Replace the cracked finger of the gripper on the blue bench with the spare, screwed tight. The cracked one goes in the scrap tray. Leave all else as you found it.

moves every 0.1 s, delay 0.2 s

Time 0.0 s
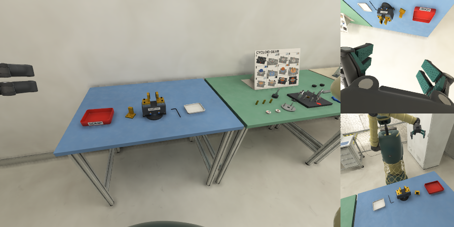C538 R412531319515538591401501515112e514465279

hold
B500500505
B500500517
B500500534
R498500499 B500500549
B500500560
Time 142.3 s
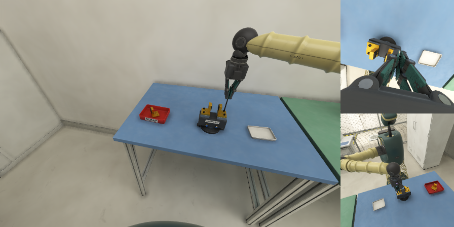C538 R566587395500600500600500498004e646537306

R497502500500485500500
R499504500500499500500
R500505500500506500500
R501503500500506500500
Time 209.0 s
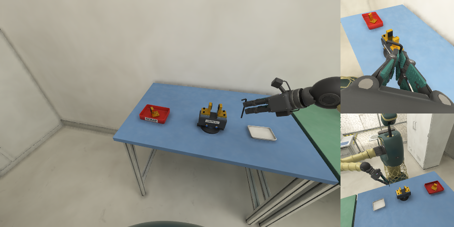C538 R581587366455571555586516549005e679566243

R506518513471508494500
R504521515471508493500e484478554
R503522516472509492500
R503524516472510491500
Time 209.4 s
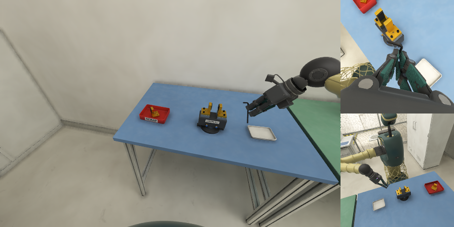C538 R585594370465590525591528530005e674557262

R502526516472510490500
R501528515473509489500
R502531514475509488500
R503533512477508488500
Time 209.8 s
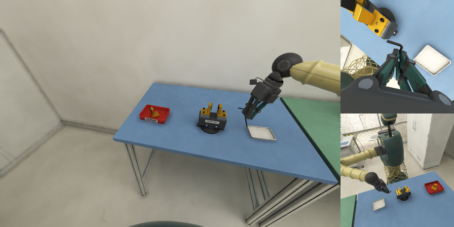C538 R587605376477597489597524506005e664550285

R502534509481507489500
R501532507485506491500
R501529504489504493500
R501524503493502495500
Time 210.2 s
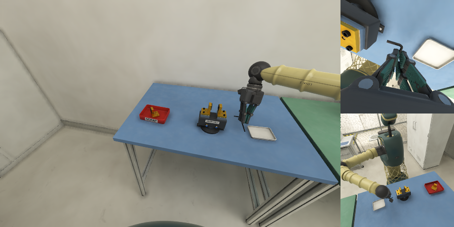C538 R588619381489591461599507490005e654550302

R500518501496501497500
R499513500
R499508500
R500504500
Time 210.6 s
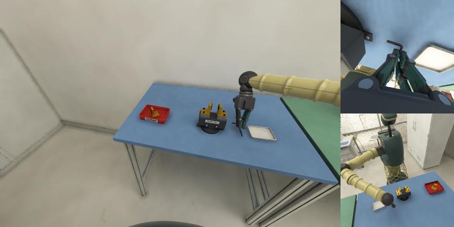C538 R589628382493587452599500486005e650552308

hold
hold
R499499500
hold
